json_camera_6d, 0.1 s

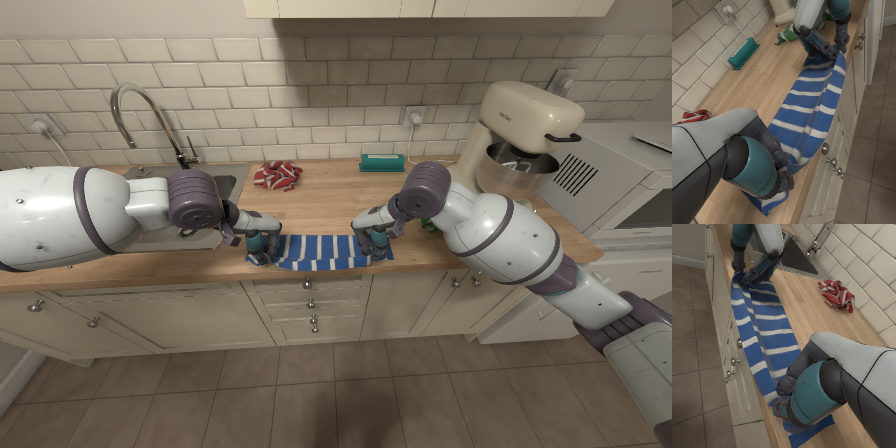R 96 79 618, 12 78 61, -72 -35 59, 0, tips 22 43 154, 30 63 155, 5 61 154. L -190 88 607, -9 78 61, -59 45 -67, 0, tips 21 -47 154, 29 -65 156, 6 -65 155. Base. Head -5 45. Camera 1448, 0 -71 -71
{"right": {"position": [0.096, 0.079, 0.618], "rotation": [-0.679, 0.513, -0.525, -0.725, -0.353, 0.591], "gripper": 0.000, "thumb": [0.022, 0.043, 0.154], "index": [0.030, 0.063, 0.155], "middle": [0.005, 0.061, 0.154]}, "left": {"position": [-0.190, 0.088, 0.607], "rotation": [0.800, 0.426, -0.421, -0.592, 0.451, -0.668], "gripper": 0.000, "thumb": [0.021, -0.047, 0.154], "index": [0.029, -0.065, 0.156], "middle": [0.006, -0.065, 0.155]}, "base": [0.000, 0.000, 0.000], "head": [-0.086, 0.785]}

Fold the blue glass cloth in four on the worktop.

{"right": {"position": [0.096, 0.081, 0.627], "rotation": [-0.679, 0.514, -0.524, -0.728, -0.373, 0.575], "gripper": 0.000, "thumb": [0.023, 0.059, 0.149], "index": [0.029, 0.053, 0.151], "middle": [0.006, 0.057, 0.152]}, "left": {"position": [-0.191, 0.089, 0.615], "rotation": [0.800, 0.430, -0.418, -0.593, 0.465, -0.657], "gripper": 0.000, "thumb": [0.022, -0.063, 0.149], "index": [0.029, -0.053, 0.151], "middle": [0.006, -0.060, 0.153]}, "base": [0.000, 0.000, 0.000], "head": [-0.086, 0.785]}
